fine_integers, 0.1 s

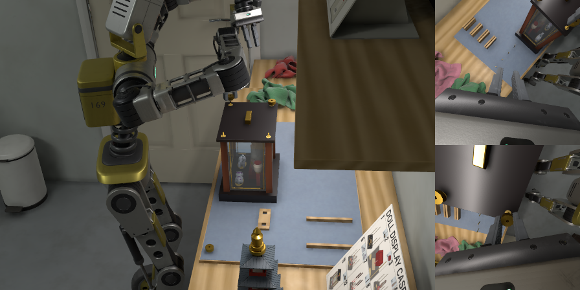R 349 42 288, 0 0 -100, -95 -30 0, 23. L 464 301 356, 15 -47 -87, -95 -30 0, 20. Base. Camera 217 -1663 1186, 4 84 -54, 99 -8 -6
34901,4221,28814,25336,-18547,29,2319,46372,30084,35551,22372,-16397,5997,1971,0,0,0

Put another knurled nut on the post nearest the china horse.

34797,4230,27757,25322,-18555,23,0,46359,30070,35560,22372,-16398,5997,1971,0,0,0
